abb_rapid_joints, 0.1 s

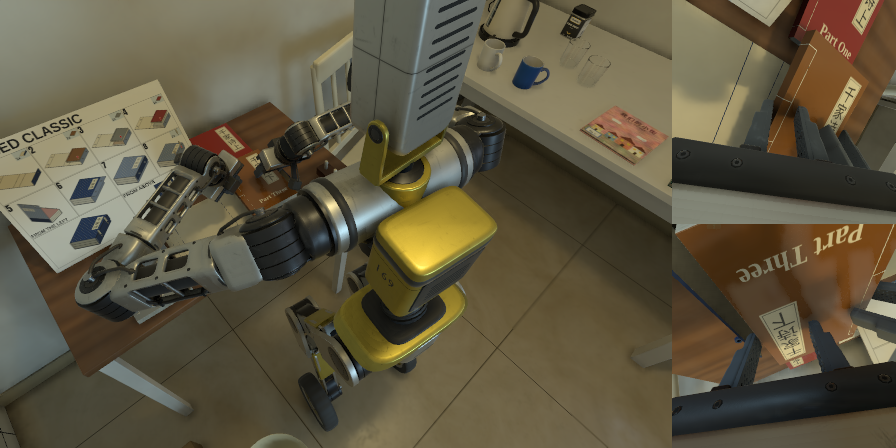R joints 72 12 -90 110 -140 83 -83, 419 66 76, 50 22 -84, -7 98 21, 55. L joints 44 59 -54 125 -117 69 79, 417 169 75, 34 -35 -87, 29 -84 45, 25. Torso joints 343. Base. Camera -234 332 821, 45 -36 -82, -55 -83 6
T_ROB_R: MoveAbsJ [71.7,12.5,-89.8,109.7,-139.9,83.1,-82.5], vmax, fine, tool0;
T_ROB_R: g_MoveTo 55.0;
T_ROB_L: MoveAbsJ [44.0,59.4,-54.1,124.6,-116.7,68.9,79.1], vmax, fine, tool0;
T_ROB_L: g_MoveTo 25.4;
Set_torso [343.4];
Set_base [0.0,0.0,0.0];

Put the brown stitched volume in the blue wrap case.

T_ROB_R: MoveAbsJ [67.5,9.8,-93.6,110.6,-146.1,81.4,-77.8], vmax, fine, tool0;
T_ROB_R: g_MoveTo 52.0;
T_ROB_L: MoveAbsJ [36.6,64.0,-55.2,127.6,-119.5,60.3,77.5], vmax, fine, tool0;
T_ROB_L: g_MoveTo 22.8;
Set_base [0.1,0.0,0.0];
